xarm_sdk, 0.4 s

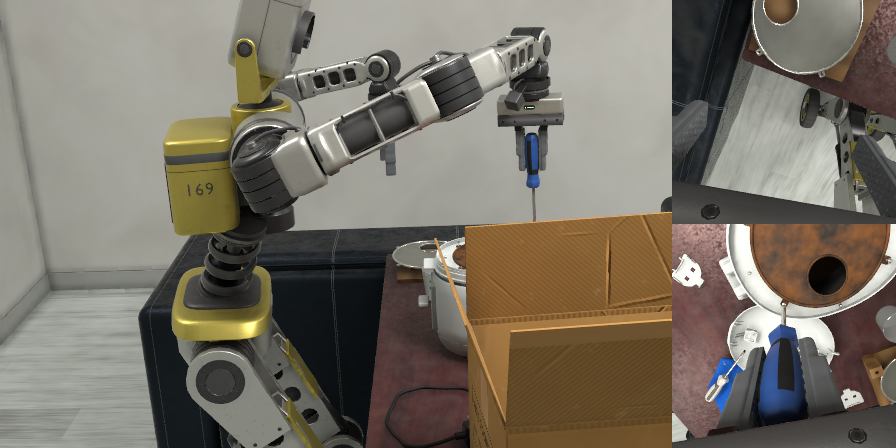R 508 15 325, 3 0 -100, -95 32 -3, 24. L 287 391 241, 0 0 -100, 0 -100 0, 110. Base. Camera 97 -1621 817, 3 94 -33, 100 -6 -7
right.set_servo_cartesian([508.3, 15.2, 325.3, -178.3, 0.5, -108.9])
right.set_gripper_position(185)
left.set_servo_cartesian([286.7, 390.6, 241.1, 180.0, -0.1, 0.1])
left.set_gripper_position(850)
base.move(0.0, 0.0, 0.0)

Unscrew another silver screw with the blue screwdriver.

right.set_servo_cartesian([509.9, 11.8, 319.3, -178.3, 0.0, -57.8])
right.set_gripper_position(0)
left.set_servo_cartesian([287.4, 390.6, 240.9, 180.0, 0.0, 0.1])
